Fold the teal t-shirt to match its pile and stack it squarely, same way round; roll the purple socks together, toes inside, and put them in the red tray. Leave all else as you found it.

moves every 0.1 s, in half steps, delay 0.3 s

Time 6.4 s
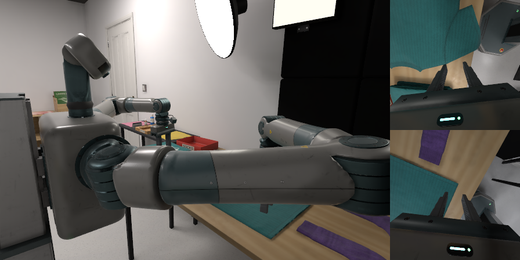C513 R559603408500600500441500420044e562534323 L461599513503600501440502420051e384536554

R507508507502518500500 L499518457
L499508478500510500500
hold
R500498500500502498500
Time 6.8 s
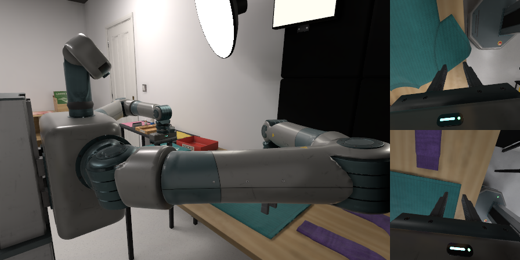C513 R562606411500600500426499433044e563535326 L462606500500600500426501433051e396538554

hold
hold
hold
hold
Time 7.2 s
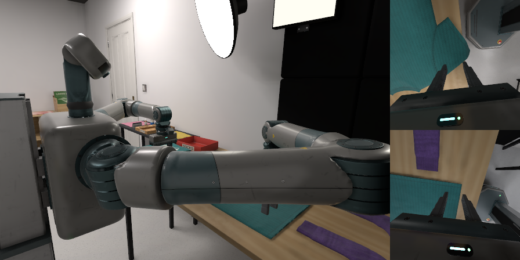C513 R563607411500600500424500435044e563536326 L463607498500600501424501435051e399539554

hold
R496496499 L498498500
hold
hold
L498500500
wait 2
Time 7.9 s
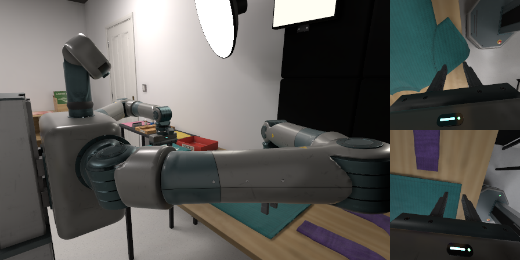C513 R562606411500600500424500435044e563535326 L463607498500600500424501435051e399539554

R500510498 L498510500
R500526498 L500524500
R500546500 L500546500e504520501
R500562502 L502562502
R500572502e506532507 L502572502500498500500
R502574502e504528511 L502572502
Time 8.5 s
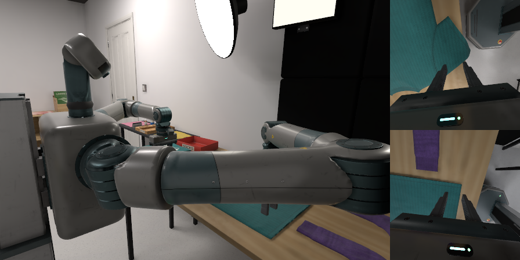C513 R562608411500600500424500435044e563536326 L463608499500600500424501435051e399540554

R500566502 L500564500
R500552502502500502500 L500550500498500500500
R500530502 L500530500
hold
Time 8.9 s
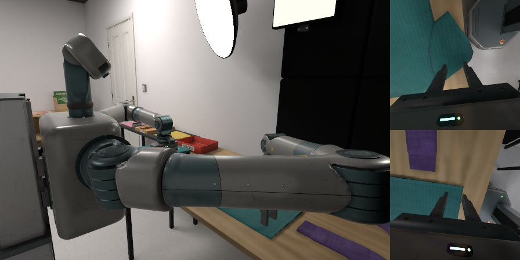C513 R563619411500600500424500435044e564541327 L463619499500600500424500435051e400545554

hold
hold
hold
R498500498 L500500500
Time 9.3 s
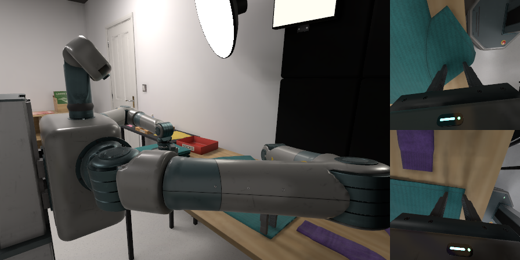C513 R563626412499600500424500435044e564544327 L463626499499600499424499435051e400549554

R498502498 L498502500
R498504498 L498504500
R498506500 L498504500
R498506500 L498506498
R498506500 L500506498
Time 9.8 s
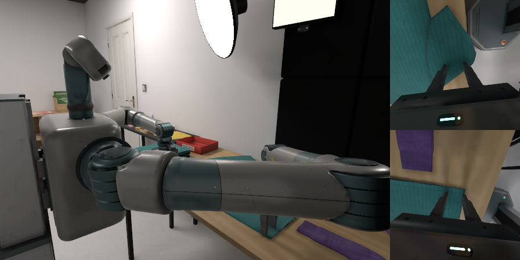C513 R563626411499600501424500435044e564544327 L463626499500600499424499435051e400550554

R500506498 L500506498
R500508498 L498506498
hold
hold
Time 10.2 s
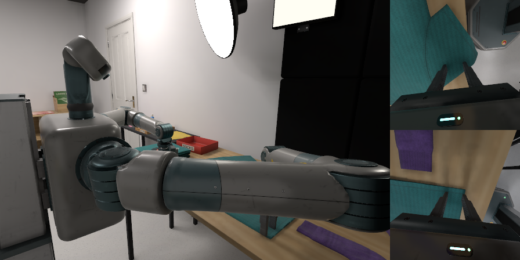C513 R563627412500600501424500435044e564545327 L463627499500600500424499435050e400550554

hold
R500506500498500500490 L500506500500500502490
R503506504498500500490 L505504503500500502490
R505506505498500500490 L507504507500500502490
R507504507500500500490 L510504510500500500490
